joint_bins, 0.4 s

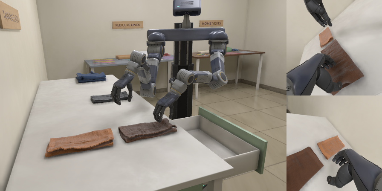R joints 16 45 -2 90 -18 -102 24, 553 -387 952, 0 0 -100, 67 -74 0, 50, tips 15 14 124, 21 79 126, 4 79 125, -12 79 122, -28 82 110. L joints -18 62 -39 47 49 -65 -24, 559 -183 859, 0 0 -100, -38 92 0, 58, tips 15 -11 124, 21 -83 125, 4 -83 125, -12 -84 122, -27 -86 109. Torso joints 539. Base. Camera 1637 -246 1301, -96 -4 -28, -3 100 -3

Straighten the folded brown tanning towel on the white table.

128 128 128 128 128 128 128 133 128 128 128 128 128 128 128 128 128 128 128 128 128 128 128 123 126 129 115 129 141 121 159 128 128 128 128 128 128 128 128 128 128 128 128 128 128 128 128 128 128 128
